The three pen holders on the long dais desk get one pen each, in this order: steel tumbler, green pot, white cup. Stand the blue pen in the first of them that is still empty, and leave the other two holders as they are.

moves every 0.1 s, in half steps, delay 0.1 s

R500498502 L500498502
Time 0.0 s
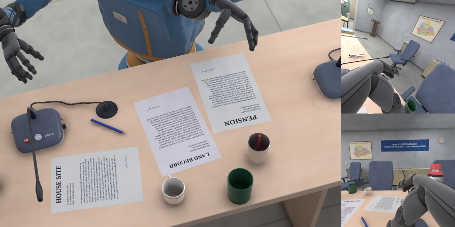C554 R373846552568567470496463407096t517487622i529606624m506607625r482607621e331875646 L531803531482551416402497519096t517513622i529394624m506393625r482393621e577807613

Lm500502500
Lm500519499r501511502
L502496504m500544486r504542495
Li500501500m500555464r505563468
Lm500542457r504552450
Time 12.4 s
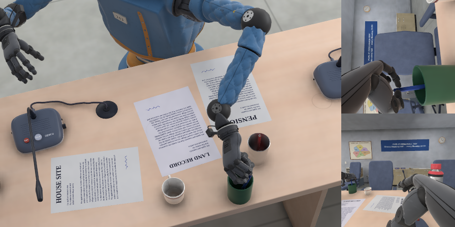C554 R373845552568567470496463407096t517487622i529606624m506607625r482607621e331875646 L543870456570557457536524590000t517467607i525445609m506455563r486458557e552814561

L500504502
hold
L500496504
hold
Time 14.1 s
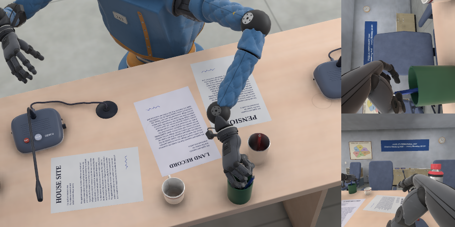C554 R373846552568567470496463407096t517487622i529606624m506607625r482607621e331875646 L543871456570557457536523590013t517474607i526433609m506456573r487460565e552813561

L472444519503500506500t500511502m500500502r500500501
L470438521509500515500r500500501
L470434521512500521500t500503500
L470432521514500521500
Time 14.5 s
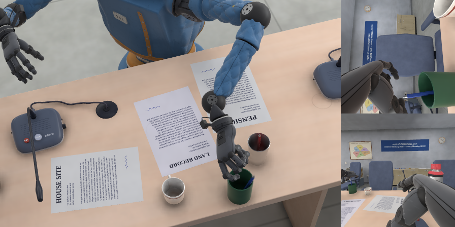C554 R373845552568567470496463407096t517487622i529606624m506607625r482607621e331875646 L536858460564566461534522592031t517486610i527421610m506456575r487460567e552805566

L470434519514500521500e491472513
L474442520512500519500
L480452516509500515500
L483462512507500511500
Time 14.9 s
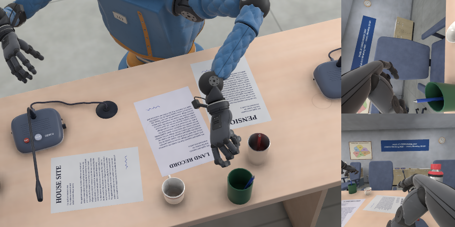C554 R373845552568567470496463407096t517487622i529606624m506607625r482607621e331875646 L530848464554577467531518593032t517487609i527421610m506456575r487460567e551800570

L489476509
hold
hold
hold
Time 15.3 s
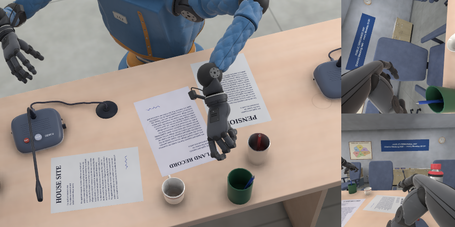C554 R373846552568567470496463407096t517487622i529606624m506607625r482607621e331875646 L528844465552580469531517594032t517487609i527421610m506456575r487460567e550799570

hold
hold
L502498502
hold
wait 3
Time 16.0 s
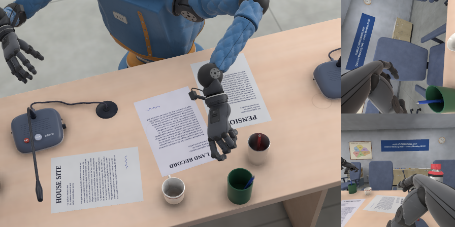C554 R373846552568567470496463407096t517487622i529606624m506607625r482607621e331875646 L528844465552580469531517594032t517487609i527421610m506456575r487460567e551799570

hold
hold
hold
hold
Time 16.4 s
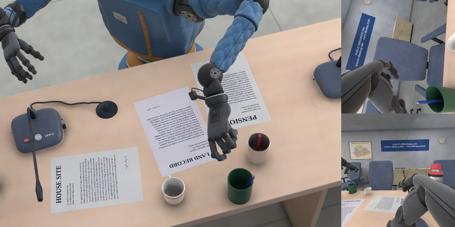C554 R373846552568567470496463407096t517487622i529606624m506607625r482607621e331875646 L528844465552580469531517594032t517487609i527421610m506456575r487460567e551799570

done
